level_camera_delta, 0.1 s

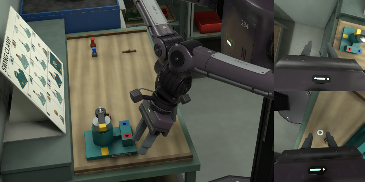R 71 964 1163, 0 100 0, -76 0 -65, 44. L -18 822 901, -45 88 -13, -29 0 96, 46. Base. Camera 1010, -2 58 81, 100 3 0

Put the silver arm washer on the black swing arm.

R498510499 L500500500500500500500 B500500500
